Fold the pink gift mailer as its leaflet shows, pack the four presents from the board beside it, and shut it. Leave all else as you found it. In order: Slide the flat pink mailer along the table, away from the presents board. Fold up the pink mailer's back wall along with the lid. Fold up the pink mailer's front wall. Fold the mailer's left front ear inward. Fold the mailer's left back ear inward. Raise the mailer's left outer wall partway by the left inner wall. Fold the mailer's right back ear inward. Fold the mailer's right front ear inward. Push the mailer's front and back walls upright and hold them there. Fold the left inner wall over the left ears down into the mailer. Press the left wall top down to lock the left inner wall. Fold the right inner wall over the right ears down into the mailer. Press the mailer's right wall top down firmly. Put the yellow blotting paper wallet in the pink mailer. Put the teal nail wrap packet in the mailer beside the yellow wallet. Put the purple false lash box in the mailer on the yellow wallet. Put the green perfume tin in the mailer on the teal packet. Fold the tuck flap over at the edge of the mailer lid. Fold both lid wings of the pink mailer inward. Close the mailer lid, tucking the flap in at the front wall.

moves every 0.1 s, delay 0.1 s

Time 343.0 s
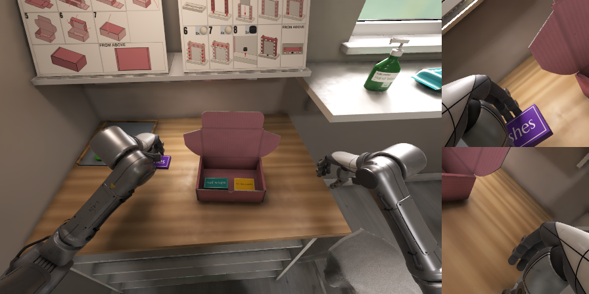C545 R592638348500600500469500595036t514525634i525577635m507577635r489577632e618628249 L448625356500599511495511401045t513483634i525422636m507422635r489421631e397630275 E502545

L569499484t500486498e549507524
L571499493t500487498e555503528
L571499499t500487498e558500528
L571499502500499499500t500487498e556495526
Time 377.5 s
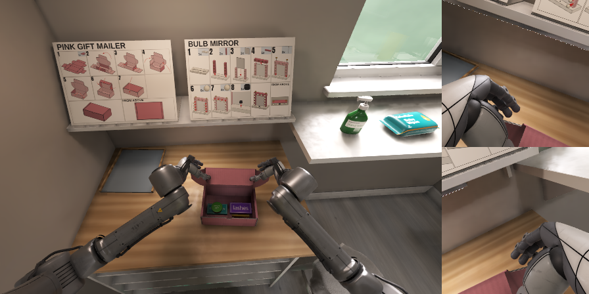C545 R537655367433569529559524577064t512510634i525590636m506591636r489591631e594640256 L482654369569568524553475419064t512490634i525410636m507409635r489409632e403634272 E502545

R502510495476512517500 L497510495475489484500
R501510494479512519500e491502506 L499511494478489482500
R500511493483512522500 L500511493482488480500t500497501r499502500
R499511492488514525500t501504500 L501511492486485477500r498503500
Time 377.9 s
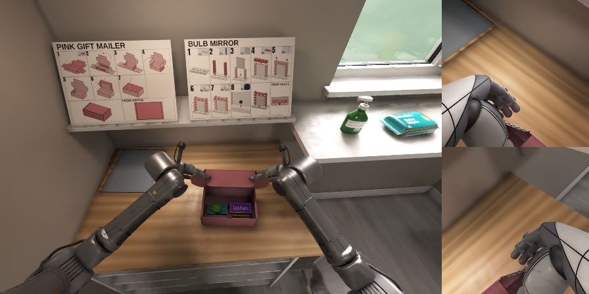C545 R537658365421558519558562553065t512509634i525590636m506591636r490593631e590640260 L482658367581557513553437443066t512491634i525410636m507409635r490407631e407635273 E502545

R497510492493516526500t501505500r498497500 L502510492491483474500t500496500m500501500r498501500e513516470
R496510493497517527500t501505500 L504510492495483473500t501491500i500503500m500502500r499501500
R496508495499514523500t501505500r498497500 L504508494498487477500t501491500r499501500
R498502499500503504500t501506500 L502502498500498496500t500492500
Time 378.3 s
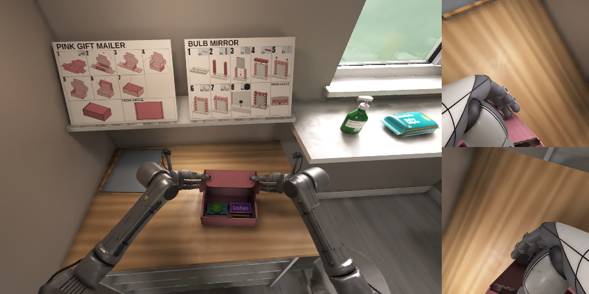C545 R536661363409528532539586533065t512509634i525590636m507591635r488591631e582645251 L482661365593528526536414464065t512491634i525410636m507410635r489408631e411641262 E502545

R500496503501492485500r501501500 L501496503502508515500t500492499m499502500r500501500
R501491507503486476500 L500492507504513524500t500493499i500501499m499503500r500501500
R502490507506485474500 L499490507507514525500t500493499i500502499m500504499
R501488505510486474500 L499488505511514525500t500492500i500503500m500503500
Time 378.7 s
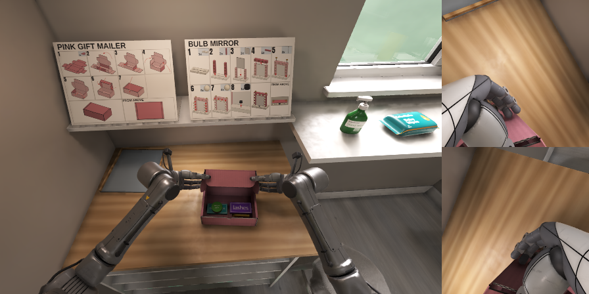C545 R536661364411537527545581536062t512512634i525590636m506591636r488591631e584643255 L482661366590537521542419460060t512488634i525413636m507411635r489408631e410640266 E502545

R501484503513488477500 L499484503515513522500t500492500i500503500m500503500
R500477500516493486500e512496499 L499477500518507514500t500502500i500496500m500497500r500501500e490494504
R501472499519499497500 L499472499520501503500t499505500i500494500m500495500r500499500
R501471500520506508500t500500501 L499471501520494492500t499506500
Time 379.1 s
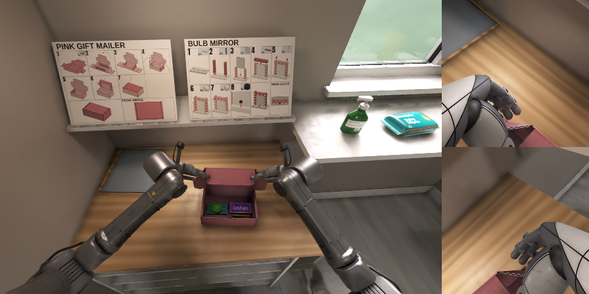C545 R537655365423559522560556557060t513514634i525590636m506591636r489591631e590640259 L481655367579558517555442440054t513485634i525415635m507414635r489409631e406635272 E502545

R506474502518510514500 L499475506515489485500r500499500
R524483501511508511500t500498500 L499487516500486487500t500501500
R540495499506502505500t500498500 L499502525484487493500t500499500
R540510494511496500500t500498500e532493473 L501512526475489497500e519489543
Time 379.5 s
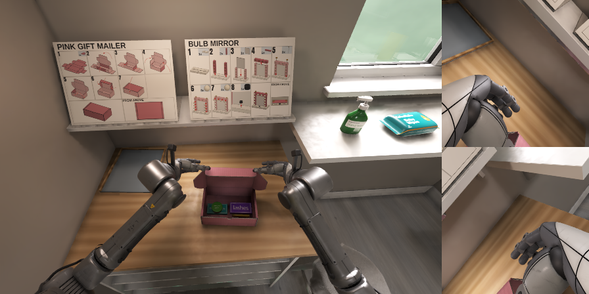C545 R541645367420542542559550564061t512514635i525590636m506591636r489591631e589643249 L481646372583542536555444438065t512490634i525410635m507409635r489408631e411640266 E502545

R530521489518491498500t500498500e529493462 L501519520473491498500e517486542
R517526482524488497500e523494460 L499523510473494498500e515487535
R508528480527487497500e523491467 L498524502475497499500e512489527
R502531481528488496500e527487481 L497515498485499500500
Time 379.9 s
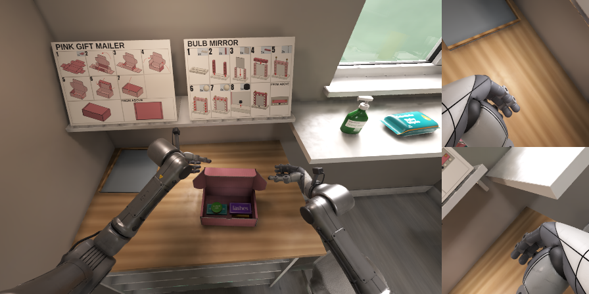C545 R553652362416535541552532579063t512511634i525590636m506591636r489591631e600640235 L481654379581551529558424471064t512489634i525410635m507409635r489408631e417635280 E502545

R499533484528488496500
R496533486528488497500
R494533488528489497500 L500499500
R492533489528490497500
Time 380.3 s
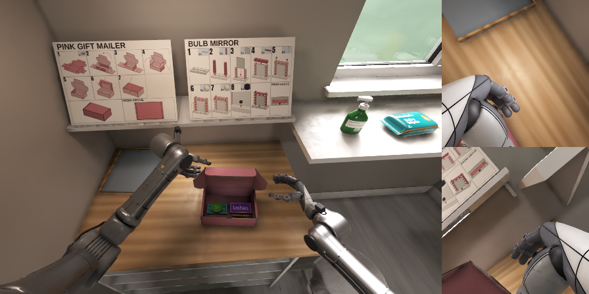C545 R553664356410524537536494593063t512511634i525590636m506591636r489591631e613634233 L480658379581554523558421482064t512489634i525410635m507409635r489408631e419634285 E502545

R491529490526491497500
R493516493516494498500
R496504497506497499500
hold
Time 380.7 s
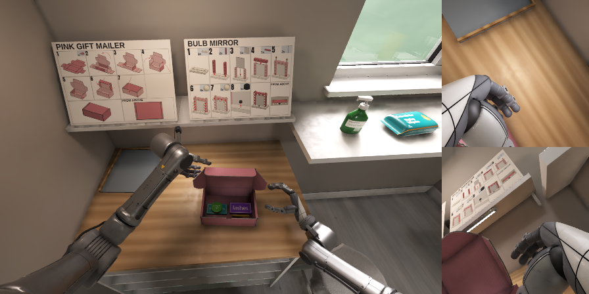C545 R550676352407516533525461589063t512511634i525590636m506591636r489591631e612633245 L481658379581555523559421482064t512489634i525410635m507409635r489408631e419634284 E502545

hold
R500499499
hold
R498499499 L499500497494499500500
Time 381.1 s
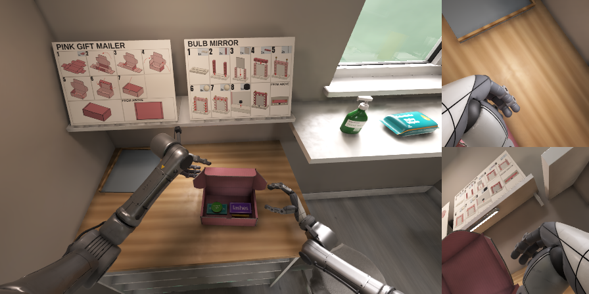C545 R550676352407516532524460589063t512511634i525590636m506591636r489591631e612633246 L480658379581555523559421482064t512489634i525410635m507409635r489408631e419634284 E502545

R495499499 L499500494486497501500
R493499500 L499500492481496502500
R492499500500499500500 L500501491479496503500
R490499500 L500502492480496499500
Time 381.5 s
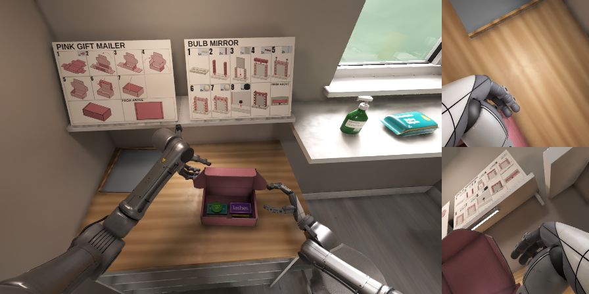C545 R549676352407516532524461589063t512511634i525590636m506591636r489591631e611633246 L480659377579559516560420497064t512489634i525410635m507409635r489408631e422632289 E502545

R486499499 L501503493483495493500
R482499497 L501503493488493489500
R481499496 L501503492492491488500r500501500
R482500495 L502502491496488490500
